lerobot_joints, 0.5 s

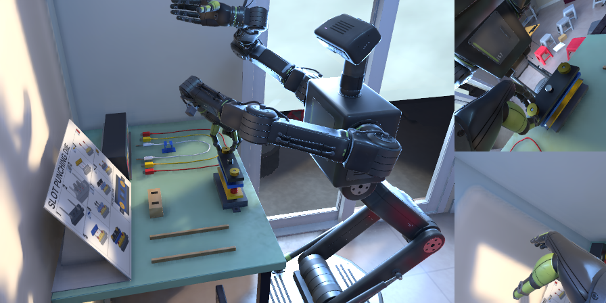R joints 116 52 -61 122 -144 89 -24, 469 -207 564, 85 51 17, 51 -86 2, 96, tips 15 -12 123, 21 106 124, 4 106 125, -13 107 122, -28 104 102. L joints 102 -18 -96 48 133 -116 -129, 376 -107 134, -1 0 -100, 93 -36 -1, 25, tips 15 -27 124, 23 -68 126, 4 -67 125, -10 -43 56, -22 -42 51. Torso joints 305. Camera 608 1001 815, -18 -83 -52, -98 21 0
{"right_j1.pos": 115.7, "right_j2.pos": 52.2, "right_j3.pos": -60.7, "right_j4.pos": 122.5, "right_j5.pos": -144.0, "right_j6.pos": 88.8, "right_j7.pos": -23.9, "right_grip.pos": 100, "right_thumb_x.pos": 15.0, "right_thumb_y.pos": -12.0, "right_thumb_z.pos": 123.1, "right_index_x.pos": 21.1, "right_index_y.pos": 105.6, "right_index_z.pos": 124.2, "right_middle_x.pos": 4.0, "right_middle_y.pos": 106.3, "right_middle_z.pos": 125.3, "right_ring_x.pos": -12.5, "right_ring_y.pos": 106.7, "right_ring_z.pos": 121.6, "right_little_x.pos": -28.1, "right_little_y.pos": 104.4, "right_little_z.pos": 102.2, "left_j1.pos": 101.9, "left_j2.pos": -17.7, "left_j3.pos": -95.9, "left_j4.pos": 48.5, "left_j5.pos": 133.1, "left_j6.pos": -115.7, "left_j7.pos": -129.0, "left_grip.pos": 27, "left_thumb_x.pos": 15.5, "left_thumb_y.pos": -27.2, "left_thumb_z.pos": 123.7, "left_index_x.pos": 23.0, "left_index_y.pos": -68.1, "left_index_z.pos": 125.6, "left_middle_x.pos": 4.4, "left_middle_y.pos": -67.1, "left_middle_z.pos": 125.5, "left_ring_x.pos": -10.5, "left_ring_y.pos": -43.1, "left_ring_z.pos": 55.6, "left_little_x.pos": -22.2, "left_little_y.pos": -42.0, "left_little_z.pos": 50.5, "t1.pos": 305.2}

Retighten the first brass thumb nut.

{"right_j1.pos": 115.7, "right_j2.pos": 52.2, "right_j3.pos": -60.7, "right_j4.pos": 122.4, "right_j5.pos": -144.0, "right_j6.pos": 88.8, "right_j7.pos": -23.9, "right_grip.pos": 100, "right_thumb_x.pos": 14.9, "right_thumb_y.pos": -12.0, "right_thumb_z.pos": 123.1, "right_index_x.pos": 21.1, "right_index_y.pos": 105.6, "right_index_z.pos": 124.2, "right_middle_x.pos": 3.9, "right_middle_y.pos": 106.3, "right_middle_z.pos": 125.3, "right_ring_x.pos": -12.6, "right_ring_y.pos": 106.7, "right_ring_z.pos": 121.6, "right_little_x.pos": -28.2, "right_little_y.pos": 104.3, "right_little_z.pos": 102.2, "left_j1.pos": 110.2, "left_j2.pos": -15.4, "left_j3.pos": -98.9, "left_j4.pos": 49.4, "left_j5.pos": 141.5, "left_j6.pos": -114.5, "left_j7.pos": -127.7, "left_grip.pos": 53, "left_thumb_x.pos": 15.2, "left_thumb_y.pos": -13.7, "left_thumb_z.pos": 124.3, "left_index_x.pos": 23.3, "left_index_y.pos": -79.6, "left_index_z.pos": 125.6, "left_middle_x.pos": 6.0, "left_middle_y.pos": -80.2, "left_middle_z.pos": 125.3, "left_ring_x.pos": -10.4, "left_ring_y.pos": -40.5, "left_ring_z.pos": 63.1, "left_little_x.pos": -21.0, "left_little_y.pos": -39.4, "left_little_z.pos": 56.4, "t1.pos": 304.8}
